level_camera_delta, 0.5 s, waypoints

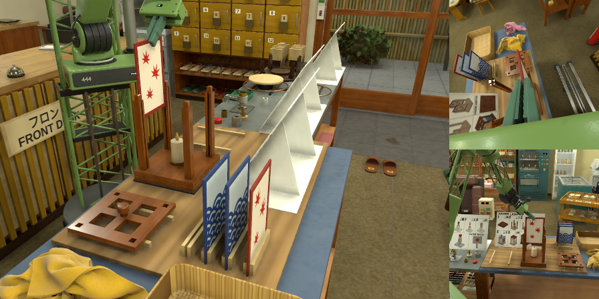R -196 192 1017, -28 67 -69, -93 0 38, 3. Base. Camera 566, 0 43 90, 100 -1 0

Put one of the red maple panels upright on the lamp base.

R500603500500500500497 B500500500
